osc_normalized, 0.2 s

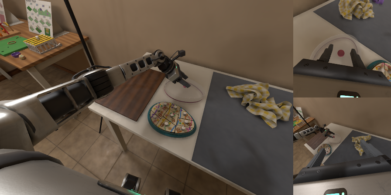R 325 -406 385, 75 49 -44, 54 -84 0, 110. L 614 -47 77, 20 -77 -61, -97 -25 0, 56. Base. Head 17 49. Camera 114 23 476, 62 19 -76, 29 -96 0

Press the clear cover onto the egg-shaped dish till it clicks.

[0.000, 0.000, 0.000, 0.000, 0.000, 0.000, -1.00, -0.002, 0.006, -0.032, 0.000, 0.000, 0.000, 0.28, 0.000, 0.000, 0.000, 0.000, 0.000]
